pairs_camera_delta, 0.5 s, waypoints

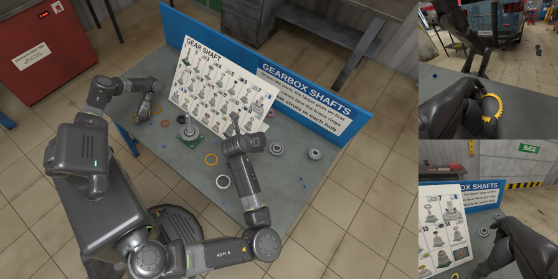R 168 -4 1008, -8 1 100, 99 -15 8, 69, tips 15 -10 124, 15 104 124, 6 44 74, -10 40 66, -21 39 59. L -407 -119 1390, -51 44 74, 0 -86 51, 37, tips 16 -11 114, 15 -83 114, 6 -44 74, -10 -40 66, -21 -39 60. Base. Camera 1924, -1 -51 -86

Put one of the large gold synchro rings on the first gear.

R: position x=+0 y=+0 z=+0 grip=-1 thumb thumb_x=-1 thumb_y=+0 thumb_z=+0 index index_x=+0 index_y=+0 index_z=+0 middle middle_x=+0 middle_y=+0 middle_z=+0 ring ring_x=+0 ring_y=+0 ring_z=+0 little little_x=+0 little_y=+0 little_z=+0 | L: position x=+0 y=+1 z=+2 rotation rx=+0.0 ry=+0.1 rz=+0.0 grip=-16 thumb thumb_x=+0 thumb_y=-9 thumb_z=-3 index index_x=+1 index_y=+10 index_z=-3 middle middle_x=+0 middle_y=+0 middle_z=-4 ring ring_x=+0 ring_y=+0 ring_z=-4 little little_x=+1 little_y=+0 little_z=-4 | base forward=+0 left=+0 turn_left=+0.0
